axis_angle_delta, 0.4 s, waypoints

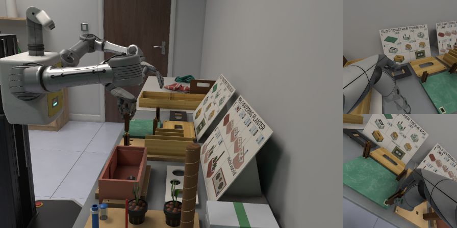R 443 -13 105, -1 0 -100, 100 -10 -1, 4, tips 16 37 134, 18 66 135, 7 48 68, -11 46 60. L 548 339 184, -4 -50 -87, -100 7 0, 104, tips 9 10 133, 25 -112 135, 7 -113 135, -11 -113 131. Base. Camera 536 -1301 539, 8 95 -30, 100 -7 5

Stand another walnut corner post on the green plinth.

right position: 0.0 0.4 -0.2; rotation: -0.07 0.06 -1.00 0.5; gripper: 0.0; thumb: 0.3 2.2 -0.8; index: 0.3 -2.1 -0.8; middle: 0.0 0.0 0.0; ring: 0.0 0.0 0.0
left position: 0.0 0.0 0.0; thumb: 0.0 0.0 0.0; index: 0.0 0.0 0.0; middle: 0.0 0.0 0.0; ring: 0.0 0.0 0.0
base: 0.0 0.0 0.0
